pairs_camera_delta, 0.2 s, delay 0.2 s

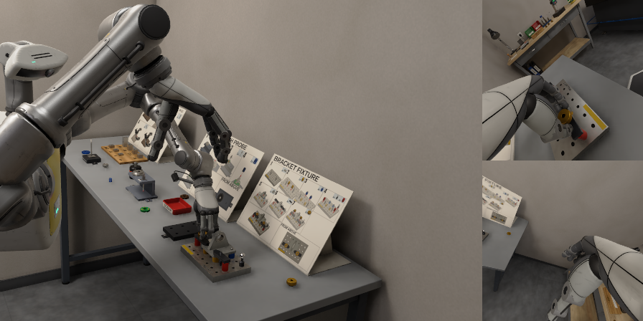R -98 -13 913, -8 95 31, 97 0 24, 104, tips 9 -10 133, 25 112 135, 7 113 135, -11 113 131. L -126 235 1644, -7 95 31, -39 -31 87, 31, tips 15 -27 134, 26 -74 135, 7 -75 135, -11 -43 71. Base. Camera 815, 7 -95 -31

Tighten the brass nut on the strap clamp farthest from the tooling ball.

R: position x=+0 y=+0 z=+0 | L: position x=+1 y=-1 z=+0 rotation rx=-0.2 ry=+2.3 rz=+0.8 grip=-11 thumb thumb_x=+1 thumb_y=-6 thumb_z=+0 index index_x=+0 index_y=+5 index_z=+0 middle middle_x=+0 middle_y=+7 middle_z=+0 ring ring_x=+0 ring_y=+0 ring_z=+0 | base forward=+0 left=+0 turn_left=+0.0
